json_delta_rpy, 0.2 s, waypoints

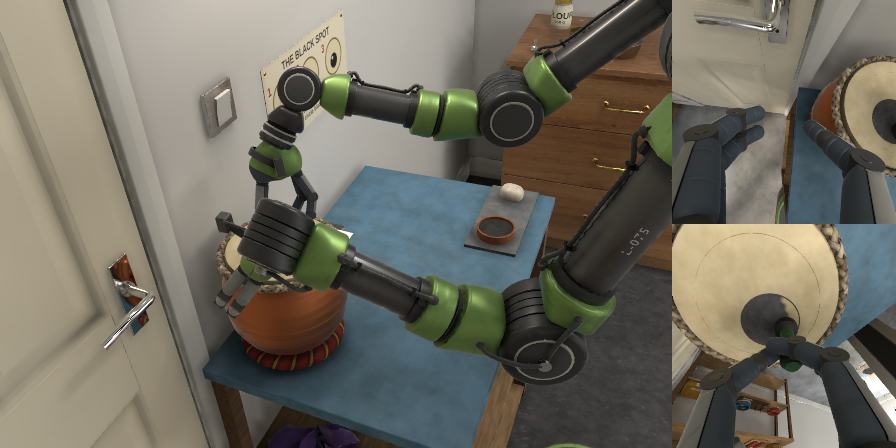R 678 77 1030, -19 13 -97, -72 -69 5, 0, tips 0 -10 142, 12 -8 136, -12 21 146. L 649 288 1052, 57 1 -82, 2 -100 0, 40, tips 0 29 145, 12 -28 147, -12 -28 147. Base. Camera 165 861 1684, 39 -72 -58, -90 -42 -8

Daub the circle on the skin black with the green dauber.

{"right": {"position": {"x": 12.2, "y": 4.8, "z": 14.6}, "rotation": {"roll": -0.2, "pitch": 0.0, "yaw": 0.1}, "thumb": {"thumb_x": 0.0, "thumb_y": 28.5, "thumb_z": -17.3}, "index": {"index_x": 0.0, "index_y": -12.0, "index_z": -10.0}, "middle": {"middle_x": 0.0, "middle_y": -46.2, "middle_z": -31.5}}, "left": {"position": {"x": 0.5, "y": 0.0, "z": -0.4}, "rotation": {"roll": 0.1, "pitch": 0.0, "yaw": 0.0}, "thumb": {"thumb_x": 0.0, "thumb_y": 0.3, "thumb_z": 0.5}, "index": {"index_x": 0.0, "index_y": -0.4, "index_z": 0.1}, "middle": {"middle_x": 0.0, "middle_y": -0.1, "middle_z": -0.1}}, "base": {"forward": 0.0, "left": -0.2, "turn_left": 0.0}}
